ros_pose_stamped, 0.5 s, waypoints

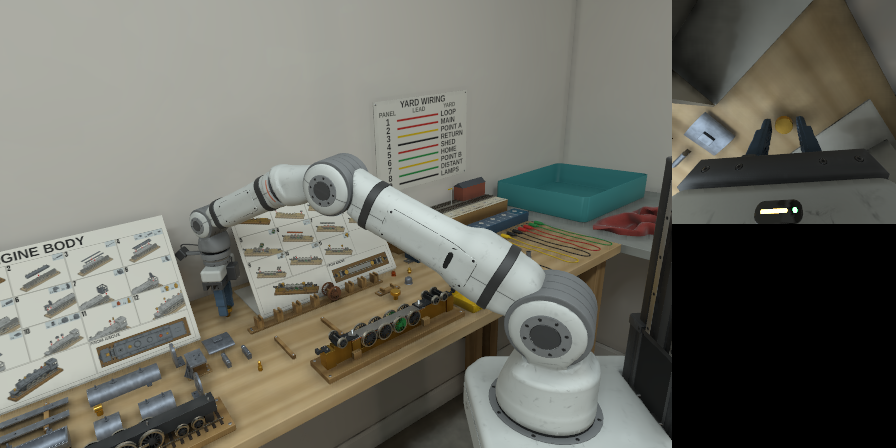R 702 -311 887, 0 0 -100, 3 -100 0, 35. Base. Camera 289 590 1403, 13 -94 -33, -99 -11 -9
pose: {position: {x: 0.7021, y: -0.3107, z: 0.8868}, orientation: {x: -1.000, y: -0.017, z: 0.002, w: 0.001}}
gripper: {position: 0.0350}
base: {forward: 0.0000, left: 0.0000, turn_left: 0.000}

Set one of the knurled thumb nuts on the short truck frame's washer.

pose: {position: {x: 0.7024, y: -0.3114, z: 0.8842}, orientation: {x: -1.000, y: -0.017, z: 0.001, w: 0.001}}
gripper: {position: 0.0000}
